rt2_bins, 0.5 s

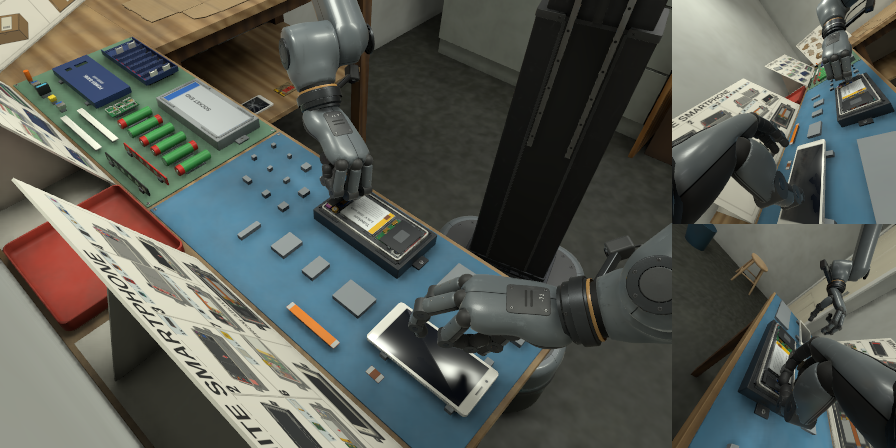R 430 -243 33, 26 -1 -96, 41 91 10, 0, tips 17 40 108, 24 51 110, 6 44 75, -13 41 66. L 596 -2 74, 10 -33 -94, -25 91 -34, 60, tips 17 -8 124, 27 -84 125, 6 -85 124, -13 -41 67. Camera 934 34 604, -58 -33 -74, -49 87 -1

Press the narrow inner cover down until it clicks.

0 128 128 116 128 128 128 255 128 128 128 128 128 128 128 128 126 128 128 127 128 128 128 128 128 128 95 128 128 128 128 128 128 128 128 128 128 128 128
